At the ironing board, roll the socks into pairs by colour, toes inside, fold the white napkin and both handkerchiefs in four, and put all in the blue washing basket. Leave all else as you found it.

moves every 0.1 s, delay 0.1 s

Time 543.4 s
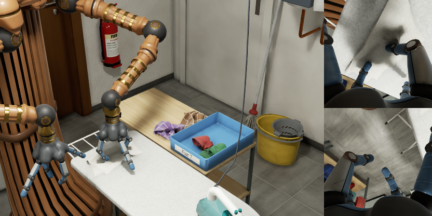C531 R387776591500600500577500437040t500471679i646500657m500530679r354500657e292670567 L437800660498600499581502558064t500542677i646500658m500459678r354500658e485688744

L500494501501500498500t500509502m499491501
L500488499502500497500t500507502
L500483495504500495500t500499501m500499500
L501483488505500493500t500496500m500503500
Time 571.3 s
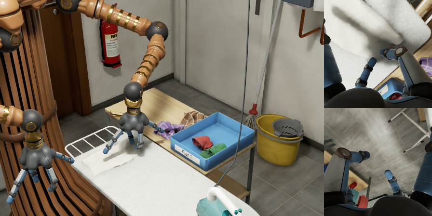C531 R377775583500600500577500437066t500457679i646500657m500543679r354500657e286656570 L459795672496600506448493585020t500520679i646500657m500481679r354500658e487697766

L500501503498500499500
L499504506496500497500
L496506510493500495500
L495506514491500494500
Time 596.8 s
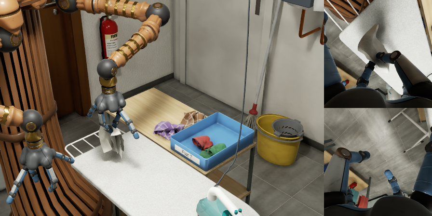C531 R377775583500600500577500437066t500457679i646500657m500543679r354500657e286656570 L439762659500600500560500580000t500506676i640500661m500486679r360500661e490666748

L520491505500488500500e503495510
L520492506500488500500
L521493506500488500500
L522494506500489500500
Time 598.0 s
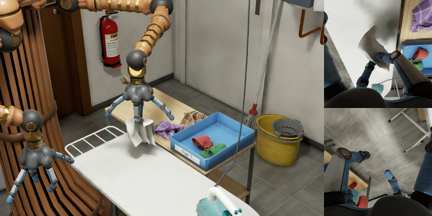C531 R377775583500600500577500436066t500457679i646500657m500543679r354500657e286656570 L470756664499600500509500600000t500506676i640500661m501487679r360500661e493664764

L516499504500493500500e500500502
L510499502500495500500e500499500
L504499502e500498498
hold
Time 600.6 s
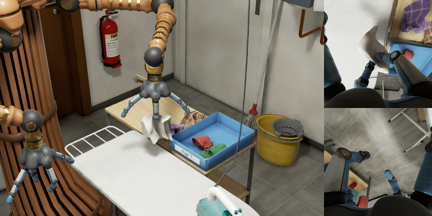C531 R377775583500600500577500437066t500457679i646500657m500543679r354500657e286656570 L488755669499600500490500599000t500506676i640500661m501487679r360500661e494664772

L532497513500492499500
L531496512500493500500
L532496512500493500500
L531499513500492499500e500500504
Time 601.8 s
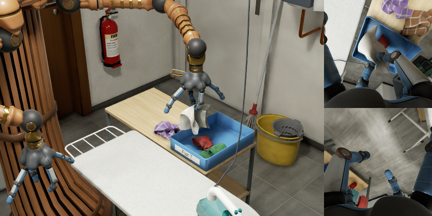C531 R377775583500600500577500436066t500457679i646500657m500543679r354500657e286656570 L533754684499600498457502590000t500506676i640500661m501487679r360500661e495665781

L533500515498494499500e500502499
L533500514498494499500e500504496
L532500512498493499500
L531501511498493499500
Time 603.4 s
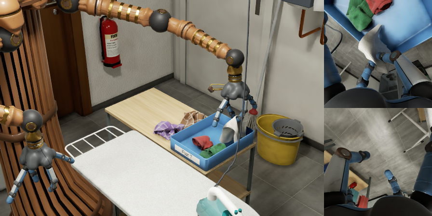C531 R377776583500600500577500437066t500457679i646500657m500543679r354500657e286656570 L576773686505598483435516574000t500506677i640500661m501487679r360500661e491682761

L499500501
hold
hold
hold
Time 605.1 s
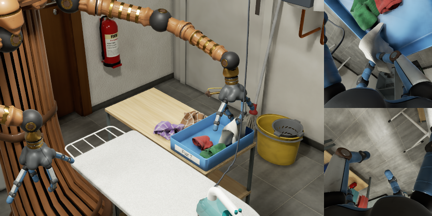C531 R377775583500600500577500436066t500457679i646500657m500543679r354500657e286656570 L576775682511597478431524568000t500506677i640500661m501487679r360500661e491684765

L512508500496504496500
L506508502497504496500
L499509507498503498500
L493509511e500504510
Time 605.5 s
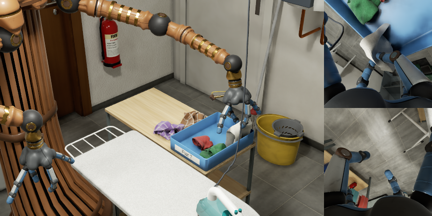C531 R377776583500600500577500437066t500457679i646500657m500543679r354500657e286656570 L581779682514595473437530572000t500506677i640500661m501487679r360500661e490687765

L491510512
L491510511500501500500
L490510510501501501500
L490510510501500502500
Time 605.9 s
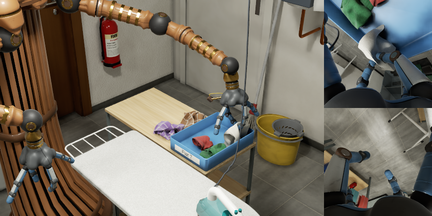C531 R377775583500600500577500437066t500457679i646500657m500543679r354500657e286656570 L577784686514595472438530572000t500506677i640500661m501487679r360500661e491689772

L490509510501500503500
L491509511
L491509511501500502500
L491510511501500502500
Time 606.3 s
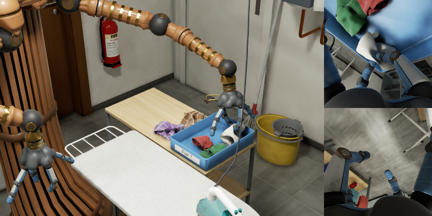C531 R377776583500600500577500436066t500457679i646500657m500543679r354500657e286656570 L574788690511596474437527573000t500506677i640500661m501487679r360500661e490691776

L491510510501501502500
L491510510501501502500
L490509510501500502500
L490508511501500502500
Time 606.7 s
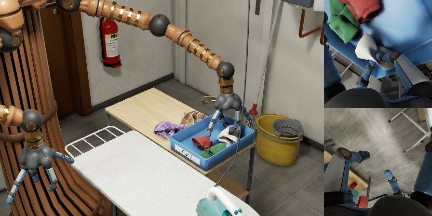C531 R377775583500600500577500437066t500457679i646500657m500543679r354500657e286656570 L570793694508597475437524574000t500506677i640500661m501487679r360500661e490694779

L492507510501500501500e500501501
L493507509501500501500
L495504506
L496502504500500501500
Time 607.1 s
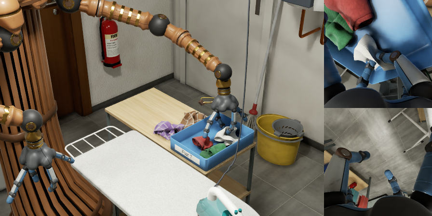C531 R377775583500600500577500436066t500457679i646500657m500543679r354500657e286656570 L567797698506597477436521574000t500506677i640500661m501487679r360500661e489694782

hold
hold
hold
hold
L498500503502500501500
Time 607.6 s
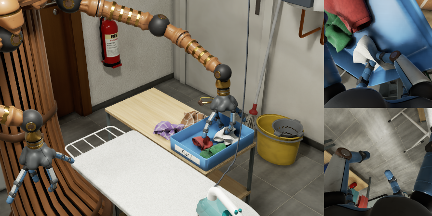C531 R377775583500600500577500436066t500457679i646500657m500543679r354500657e286656570 L566797698505597477436521574000t500506677i640500661m501487679r360500661e489694782

L496501505503501503500
L495501505503501503500
L496501505504500503500
L496501505504500503500
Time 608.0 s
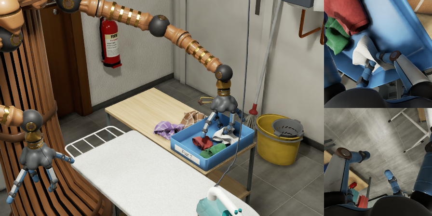C531 R377775583500600500577500437066t500457679i646500657m500543679r354500657e286656570 L565798700501598482436514575000t500506677i640500661m501487679r360500661e489694778

L495501504503501502500
L497500504502500501500
hold
L499499502
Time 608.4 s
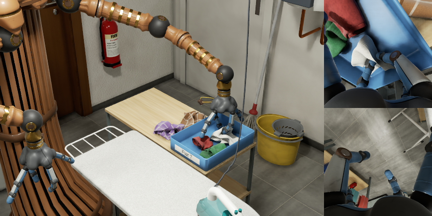C531 R377775583500600500577500437066t500457679i646500657m500543679r354500657e286656570 L564799701499599485436511576000t500506677i640500661m501487679r360500661e489694776

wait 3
Lt500508501m499494501
hold
Lt500509500
Lt500511502m500494501
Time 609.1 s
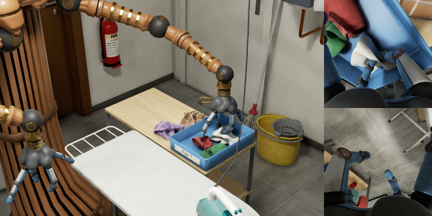C531 R377775583500600500577500436066t500457679i646500657m500543679r354500657e286656570 L564799701499599485436511576012t500514677i640500661m500482680r360500661e489694776

Lm500494500
Lm500494500
Lm500494500
Lm500494500
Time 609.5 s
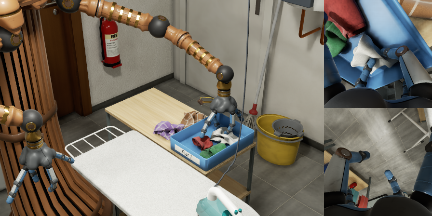C531 R377775583500600500577500437066t500457679i646500657m500543679r354500657e286656570 L564799701499599485436511576027t500523679i640500661m500476680r360500661e489694776

Lm500494500
Lm500496499
hold
hold
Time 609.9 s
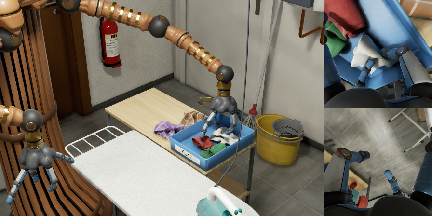C531 R377775583500600500577500437066t500457679i646500657m500543679r354500657e286656570 L564799701499599485436511576032t500523679i640500661m500471679r360500661e489694776

L497497504501500501500
L495493506502501502500
L493486507504501503500
L492479507506500503500
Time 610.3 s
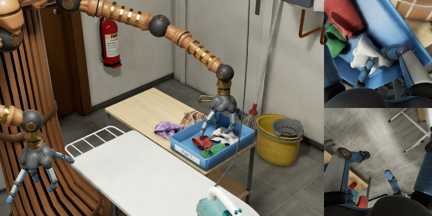C531 R377775583500600500577500437066t500457679i646500657m500543679r354500657e286656570 L562796703496599489436506577033t500523679i640500661m500470679r360500661e490692777

L491473507506500501500
L490470507505500500500e506478507
L489469508504500499500
L488470509503500498500
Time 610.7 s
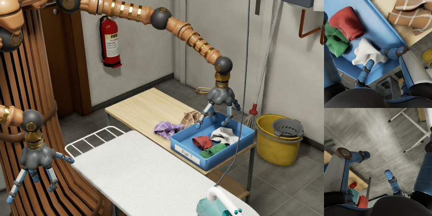C531 R377775583500600500577500436066t500457679i646500657m500543679r354500657e286656570 L558783706497600496436501577033t500523679i640500661m500470679r360500661e492683783

L487474510502499498500
L487478510502499499500
L490484508
L494490505501500500500e501492502
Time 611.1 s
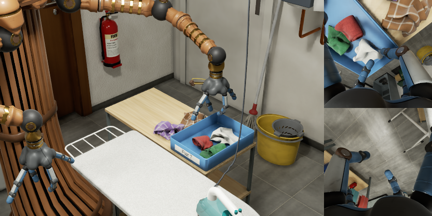C531 R377775583500600500577500436066t500457679i646500657m500543679r354500657e286656570 L553774710500600499435501576033t500523679i640500661m500470679r360500661e493676792

L497495503
hold
hold
hold
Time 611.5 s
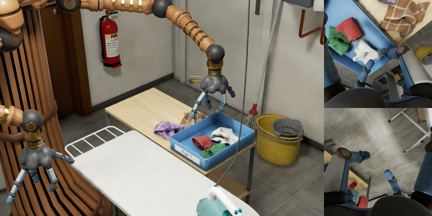C531 R377776583500600500577500437066t500457679i646500657m500543679r354500657e286656570 L553773710500600500435500576033t500523679i640500661m500470679r360500661e493675792

Lt500497500i496500504m500500501r505500504
Lt500485498i475499517m500500504r524499516
Lt500466491i433497530m500490510r568498530
Lt500457484i411495526m499499509r589497526
Lt500464483i421496514m499502505r580497514
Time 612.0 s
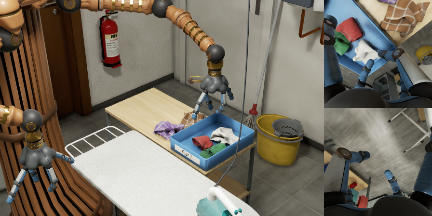C531 R377775583500600500577500437066t500457679i646500657m500543679r354500657e286656570 L553773710500600500435500576016t500500675i602498684m500464686r397499684e493675792

Lm500506501
Lt500490492m500503500
Lt500498499i491500498m500502499r509500498
Lt500505504i487501490m500513490r517501488
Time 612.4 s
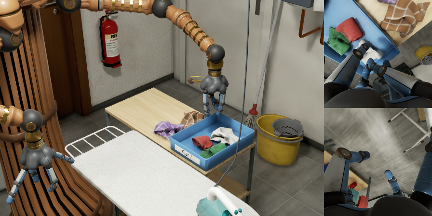C531 R377775583500600500577500436066t500457679i646500657m500543679r354500657e286656570 L553773710500600500435500576000t500474662i539495691m499466690r461496691e493675792

Lt500515511i485503470m501508471r510503470
Lt500525516i495504450m501500451r500503450
Lt500521514i508504452m501495454r490502457
Lt500520512i513502475m501501462r488501472
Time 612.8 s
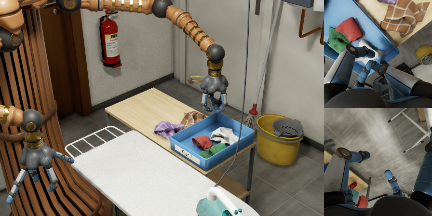C531 R377775583500600500577500437066t500457679i646500657m500543679r354500657e286656570 L553773710500600500435500576000t500483669i521499651m500467661r476499651e493675792

Lt500508503i508501493m500496488r494501492
Lt500505502i505500497m500496496r497500496
Lm500498497r499500498
L499499501500501500500
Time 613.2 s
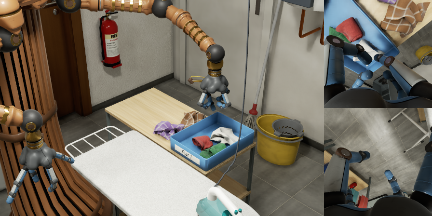C531 R377775583500600500577500437066t500457679i646500657m500543679r354500657e286656570 L553773710500600500435500576014t500499678i533500634m500466635r467500634e493675792

L500499500500503500500r499500499
L501500499500506500500
L501500499500510500500
L502500498500514500500
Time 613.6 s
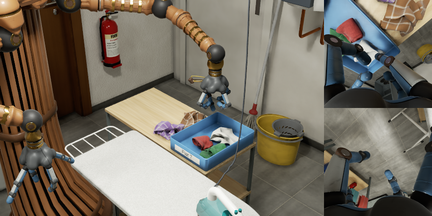C531 R377775583500600500577500436066t500457679i646500657m500543679r354500657e286656570 L553773709500600500441500580015t500500679i534500632m500466632r466500632e493675791

L503501497500517500500
L503502496500518500500e500501489
L503502496500517500500e500500489
L503502496500517500500e500503488
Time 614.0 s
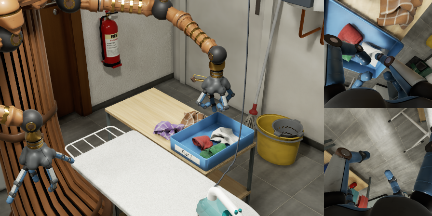C531 R377776583500600500577500437066t500457679i646500657m500543679r354500657e286656570 L555774707500600500463500593015t500500679i534500632m500466632r466500632e494675787

L503502497500518499500e499504491
L502503497499518499500
L502504497499518500500
L503504497500518500500
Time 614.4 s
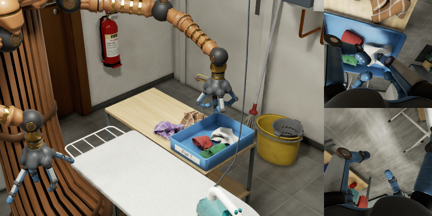C531 R377775583500600500577500436066t500457679i646500657m500543679r354500657e286656570 L556775705500600500490500600015t500500679i534500632m500466632r466500632e493677785

L503503497500517500500
L502504497500517500500e500502487
L502505497500518499500
L503506497500518499500
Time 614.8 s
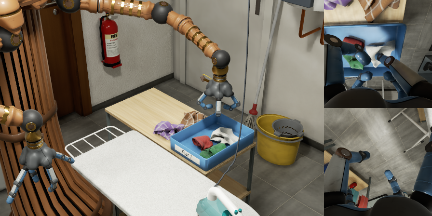C531 R377776583500600500577500437066t500457679i646500657m500543679r354500657e286656570 L558778703499600500518500598015t500500679i534500632m500466632r466500632e493678781

L502507498500517500500
L502508497500517500500
L502509497500518499500
L502509498500518499500
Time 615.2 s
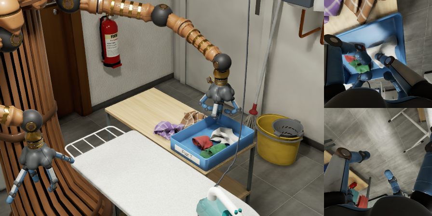C531 R377775583500600500577500437066t500457679i646500657m500543679r354500657e286656570 L559781701499600500544500590015t500500679i534500632m500466632r466500632e493682777

L502510498500518500500e497506486
L502510497499517500500e498505485
L501509497499514499500
L501506499500511499500
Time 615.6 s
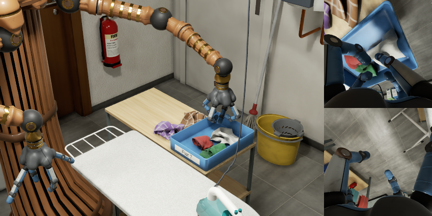C531 R377775583500600500577500436066t500457679i646500657m500543679r354500657e286656570 L560786700499600500567501575015t500500679i534500632m500466632r466500632e492684773

L500504500500508500500
L500501501500504500500
hold
hold
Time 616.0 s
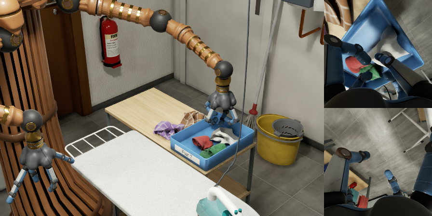C531 R377775583500600500577500437066t500457679i646500657m500543679r354500657e286656570 L561788699499600500574500567015t500500679i534500632m500466632r466500632e492685771

hold
hold
Lt500510504i495500502m500505502r505500502
Lt500511504
Lt500511504i500500504m500505502r499500504
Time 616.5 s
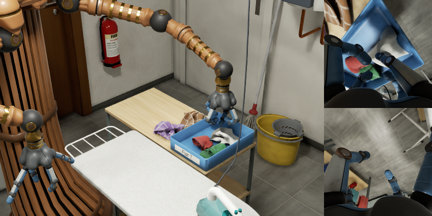C531 R377775583500600500577500437066t500457679i646500657m500543679r354500657e286656570 L561788699500600500574500568019t500508682i531500634m500469634r469500634e492685771

Lt500511503i507500506m500505502r493500506
Lt500511503i507500506m500505502r493500506
Lt500511503i508500506m500505502r492500506
Lt500511502i508500505m500506501r492500505
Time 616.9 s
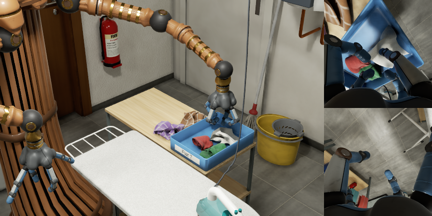C531 R377775583500600500577500437066t500457679i646500657m500543679r354500657e286656570 L561788699500600500574500568027t500521685i537500641m500474637r462500640e492685771

Lt500511502i508500505m500506501r492500505
Lt500511502i509500505m500506501r491500505
Lt500511501i509500505m500506501r491500505
Lt500511501i509500504m500506501r491500504
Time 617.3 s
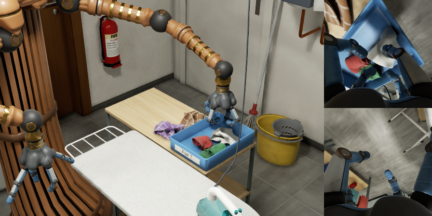C531 R377775583500600500577500437066t500457679i646500657m500543679r354500657e286656570 L561788699500600500574500568034t500535688i548500647m500481638r452500647e492685771

Lt500511501i510500504m500506501r490500504
Lt500509500i510500504m500506501r490500504
L499498501500498500500t500505499i510500503m500506501r490500503
L499496501500496500500t500501499i511500503m500506500r490500503
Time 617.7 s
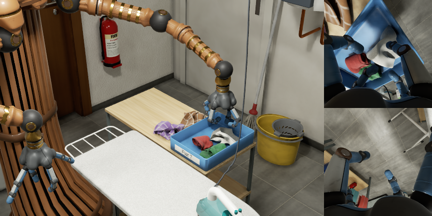C531 R377775583500600500577500437066t500457679i646500657m500543679r354500657e286656570 L561788699499600500573500569039t500546688i559500652m500488640r440500652e492685771

L499493502500493500500t500497498i509500503m500505501r492500503
L498490503500490500500t500495498i507500503m500503502r494500503
L498488502500487500500t500495498i505500503m500502503r495500503
L499488502500486500500t500494497i504500503m500500504r496500503
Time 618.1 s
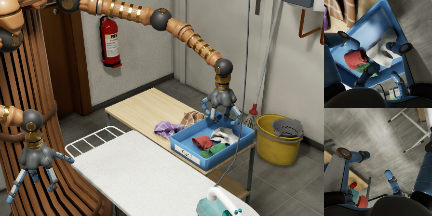C531 R377775583500600500577500437066t500457679i646500657m500543679r354500657e286656570 L561784700500600500562500579030t500542686i569500655m500493642r432500655e492683773

L498492502500485500500t500492496i504500503m500500504r496500503
L498495502499485500500t500492495i504500503m500499504r496500503e501497498
L499497502499485501500t500493496i504500502m500499504r496500502
L500498502500485501500i504500502m500499504r496500502
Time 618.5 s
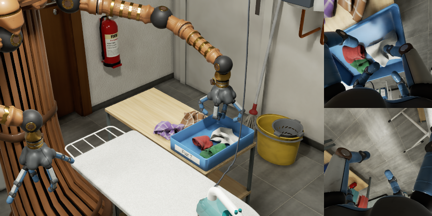C531 R377775583500600500577500436066t500457679i646500657m500543679r354500657e286656570 L560781700499600500542501591021t500532680i574500659m500492647r427500659e493681774

L499499502500485502500i504500502m500499504r496500502
L499498502500485502500t500499499i504500502m500499504r496500502
L498498502500485501500i504500502m500498504r496500502
L498499502500485501500i504500502m500498504r496500502
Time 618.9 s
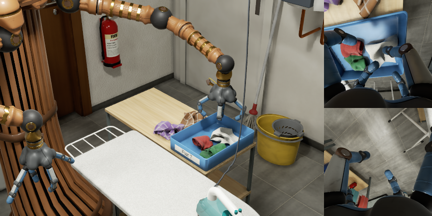C531 R377775583500600500577500437066t500457679i646500657m500543679r354500657e286656570 L560781700497600500519501598020t500530679i578500661m500490652r422500661e492682773

L499499502500485502500i504500502m500498504r496500502e499500491
L499499502500485502500i504500502m500498504r496500502
L499498502500485501500i504500502m500498504r496500502
L498499501500485501500i504500502m500498504r496500502
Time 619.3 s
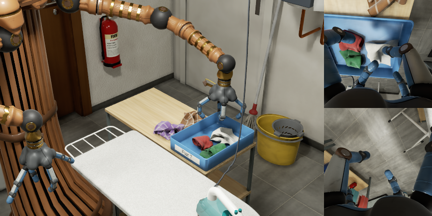C531 R377775583500600500577500437066t500457679i646500657m500543679r354500657e286656570 L560781700495600499495501600022t500530679i583500664m500488657r417500664e492682773

L499499502500485501500i504500502m500498504r496500502
L499499502500486501500i504500502m500498504r496500502
L499500502500486502500i504500501m500498504r496500501
L499502502499485502500i505500501m500498504r495500501
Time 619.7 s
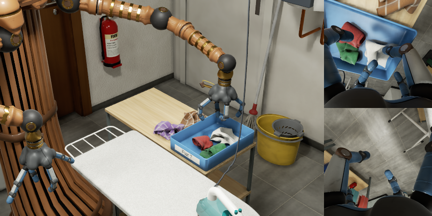C531 R377775583500600500577500437066t500457679i646500657m500543679r354500657e286656570 L560781700493600498473500596025t500530679i589500666m500485662r412500666e492683772

L499504502499485502500i505500501m500498504r495500501e498504495
L499506502499485502500i504500501m500497504r496500501e498504494
L499508502499485502500i504500501m500497504r496500501e497508494
L499511503498486502500i505500501m500497504r496500501e497510496
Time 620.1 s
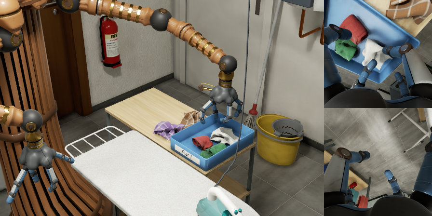C531 R377775583500600500577500437066t500457679i646500657m500543679r354500657e286656570 L560784701490599495451500587028t500530679i594500668m500482667r407500667e492685772

L499511502498487502500m500497504r495500501e497508495
L499510502499489501500i505500501m500497504r495500501
L499506502499492501500i505500501m500497504r495500501
L499503502499495500500i505500501m500496503r495500501
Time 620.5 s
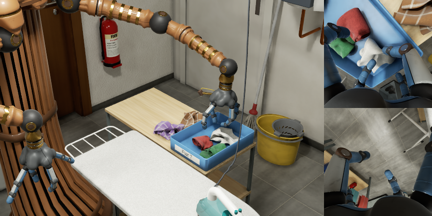C531 R377775583500600500577500437066t500457679i646500657m500543679r354500657e286656570 L560789701489599491436500577032t500530679i600500669m500478672r400500669e491688772

L499501501500498500500i505500500m500496503r495501500
Li505500500m500496503r495500500
Li505500500m500497503r495500500
Li505500500m500497503r495500500
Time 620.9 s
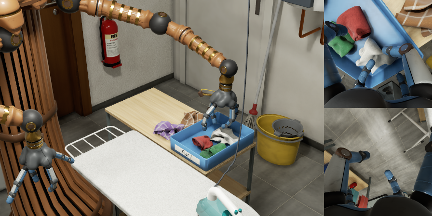C531 R377775583500600500577500437066t500457679i646500657m500543679r354500657e286656570 L560789701489599491435500576037t500529679i607500669m500473676r394500669e491688772

Li505500500m500497503r495500500
Li505500500r495500500
Li505500500r495500500
Li505500500r495500500
Li505500499r495500500
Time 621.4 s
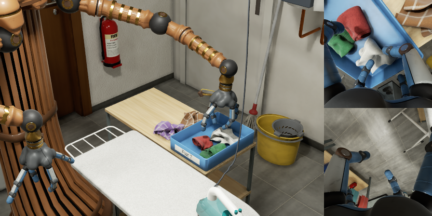C531 R377775583500600500577500437066t500457679i646500657m500543679r354500657e286656570 L560789701489599491435500576040t500530679i614500669m500470679r387500669e491688772

Li505500499r495500499
Li505500499r495500499
Li505500499r495500499
Li505500499r495500499
Li505500499r495500499
